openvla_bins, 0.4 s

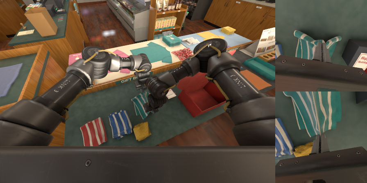R 91 127 649, -3 43 90, 94 -30 17, 3. L 41 -4 741, 5 53 85, 94 -31 14, 2. Base. Head 0 54. Camera 1505, 0 -58 -81

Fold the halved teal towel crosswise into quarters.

140 103 100 133 140 120 7 139 104 100 140 144 117 0 128 128 128 128 128
